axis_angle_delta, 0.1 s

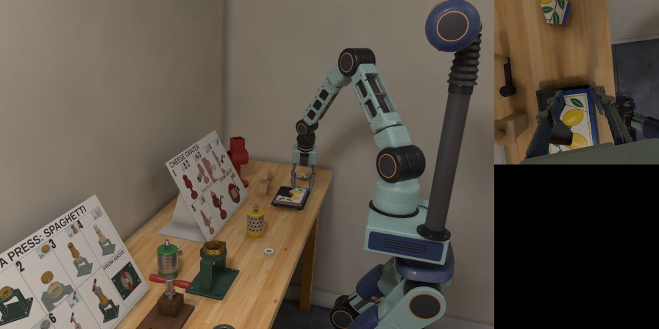R 390 -381 42, 5 -23 -97, -99 -16 -1, 55. Base. Camera 70 1398 782, 28 -90 -34, -95 -31 3

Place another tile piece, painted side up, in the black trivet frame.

position: 0.0 0.0 -0.1; gripper: 7.0
